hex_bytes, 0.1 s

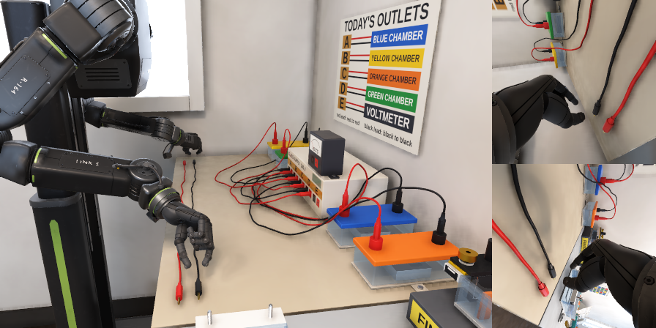R -92 360 554, 13 65 -75, 99 -5 14, 9, tips 12 24 104, 13 55 105, 6 37 62, -8 34 56, -18 34 49. L -206 358 1300, -10 64 76, -99 4 -16, 9, tips 13 -24 104, 13 -55 106, 5 -37 62, -9 -34 55, -18 -33 50. Base. Camera 410, 0 30 95, 100 0 0

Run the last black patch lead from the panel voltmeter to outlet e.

800800800800800800E0F800800800800800800800800800800800800800800800800800800800800800E32800800800800800800800800800800800800800800800800800800
